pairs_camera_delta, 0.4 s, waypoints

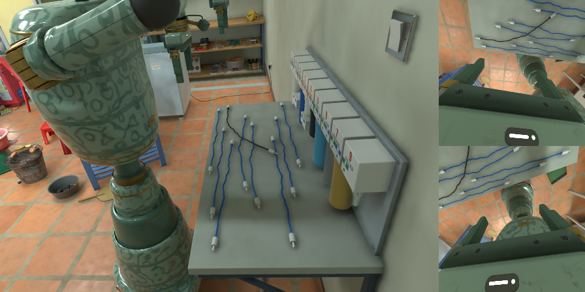R -106 -228 864, 11 84 53, -15 54 -83, 110. L 17 -475 1122, 11 84 53, -15 54 -83, 110. Base. Camera 664, -11 -84 -53

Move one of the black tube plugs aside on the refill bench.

R: position x=-1 y=+0 z=-1 rotation rx=+0.0 ry=+0.1 rz=-0.1 | L: position x=-1 y=+0 z=+0 rotation rx=+0.0 ry=+0.0 rz=+0.0 | base forward=+25 left=+73 turn_left=+4.8
